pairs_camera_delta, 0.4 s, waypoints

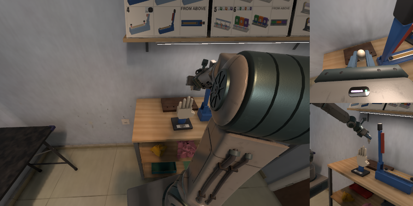R 232 -118 696, 11 -8 99, 99 13 -9, 23. Base. Camera 704, 0 -75 -66

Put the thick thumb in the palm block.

position x=+43 y=+70 z=-33 rotation rx=-0.5 ry=-16.3 rz=-0.9 grip=-23 | base forward=+0 left=+0 turn_left=+0.0
